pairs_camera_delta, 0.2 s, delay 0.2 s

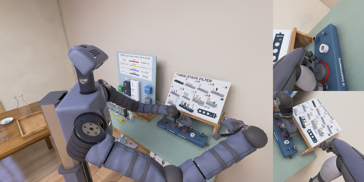R 442 213 662, 28 68 68, 10 -72 68, 96, tips 15 -12 123, 21 106 124, 4 106 125, -13 107 122, -28 104 102. L 363 286 1015, 13 70 71, -97 -7 24, 41, tips 14 -8 124, 15 -85 126, 6 -44 68, -10 -41 60, -22 -40 55. Base. Camera 742, -3 -91 -41

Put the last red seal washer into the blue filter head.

R: position x=+0 y=+0 z=+0 | L: position x=+0 y=-14 z=-6 grip=+2 thumb thumb_x=+1 thumb_y=+1 thumb_z=+0 index index_x=+0 index_y=-1 index_z=+0 middle middle_x=+0 middle_y=+0 middle_z=+6 ring ring_x=+0 ring_y=+1 ring_z=+5 little little_x=+0 little_y=+0 little_z=+3 | base forward=+0 left=+0 turn_left=+0.0
